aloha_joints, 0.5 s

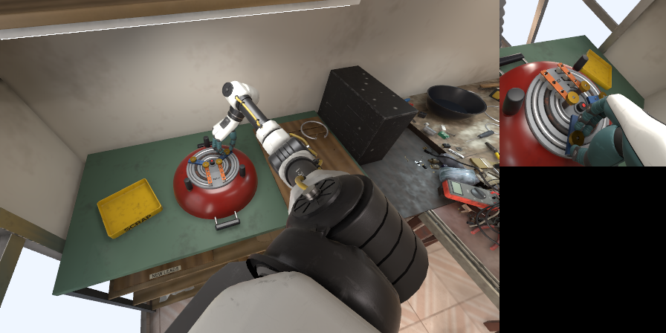R joints 32 40 64 71 -97 -81, 471 -449 132, 0 -1 -100, 34 94 0, 20, tips 15 28 125, 24 64 125, 6 64 125, -10 43 56, -22 42 51. Torso joints 455. Base. Head -51 51. Camera 41 -65 732, 40 -49 -78, -78 -63 0
[0.566, 0.704, 1.122, 1.235, -1.700, -1.411, 0.21, 0.015, 0.028, 0.125, 0.024, 0.064, 0.125, 0.006, 0.064, 0.125, -0.010, 0.043, 0.056, -0.022, 0.042, 0.051, 0.455, 0.000, 0.000, 0.000, -0.890, 0.888]

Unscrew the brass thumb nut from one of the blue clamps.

[0.128, 0.840, 1.648, 1.032, -1.133, -0.316, 0.28, 0.015, 0.026, 0.125, 0.024, 0.068, 0.125, 0.006, 0.067, 0.125, -0.010, 0.042, 0.061, -0.022, 0.040, 0.055, 0.455, 0.000, 0.000, 0.000, -0.890, 0.888]
